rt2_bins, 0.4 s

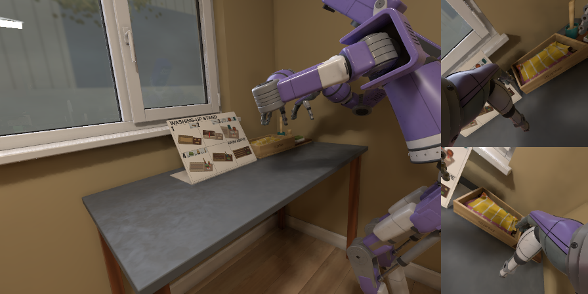R 483 -133 201, 0 -1 -100, 100 -3 0, 96, tips 15 -12 123, 21 106 124, 4 106 125, -13 107 122. L 491 96 201, 0 0 -100, -100 3 0, 96, tips 15 13 123, 21 -105 124, 4 -106 126, -13 -107 122. Base. Camera -163 968 329, 77 -60 -21, -63 -77 -8

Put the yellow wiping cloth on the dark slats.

0 125 128 129 128 127 128 0 128 128 128 128 128 128 128 128 128 128 128 128 124 129 129 128 127 128 0 128 128 128 128 128 128 128 128 128 128 128 128 128 128 128
